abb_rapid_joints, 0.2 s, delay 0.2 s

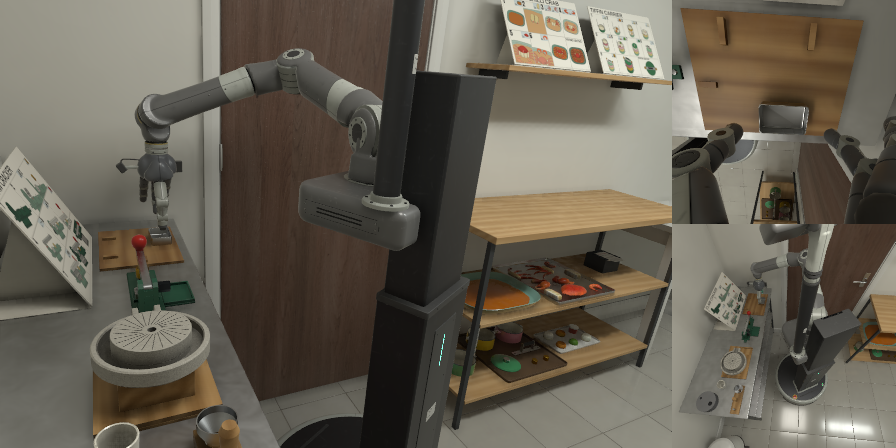R joints 23 71 66 88 134 -80 -73, 648 176 87, 0 0 -100, 89 -45 0, 111, tips 0 -68 176, 30 124 157, 0 66 178, -30 125 157. Torso joints 853. Base. Camera -484 912 529, 55 -77 -32, -80 -60 8
MoveAbsJ [23.5,71.4,66.2,88.4,133.8,-80.3,-73.3], vmax, fine, tool0;
g_MoveTo 110.5;
Set_thumb [0.0,-68.0,175.8];
Set_index [30.3,124.2,156.8];
Set_middle [0.0,65.9,177.9];
Set_ring [-30.3,124.7,156.8];
Set_torso [853.0];
Set_base [0.0,0.0,0.0];

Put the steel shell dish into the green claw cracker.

MoveAbsJ [23.1,72.2,65.5,88.3,132.7,-79.4,-73.2], vmax, fine, tool0;
g_MoveTo 101.4;
Set_thumb [0.0,-63.0,175.8];
Set_index [30.3,124.0,156.8];
Set_middle [0.0,60.9,177.9];
Set_ring [-30.3,124.5,157.0];
Set_base [0.1,0.0,0.0];
